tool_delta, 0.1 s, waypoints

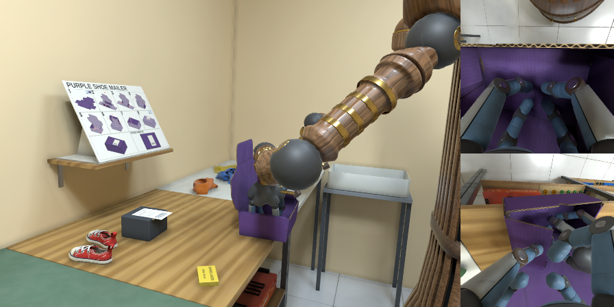R 219 332 1285, -41 89 -20, -80 -46 -39, 13, tips 0 2 177, 34 0 132, 0 34 132, -34 0 132. L 150 445 1200, 10 95 29, 44 22 -87, 28, tips 0 24 178, 25 0 179, 0 -24 179, -25 0 179. Base. Camera 471, 1 16 99, 100 -3 0

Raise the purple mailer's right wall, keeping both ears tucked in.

R487496483498500500502t500499501i500500500m500500500r500500500 L499503509500500500512t500512505i500500500m500500500r492506504 B500500500
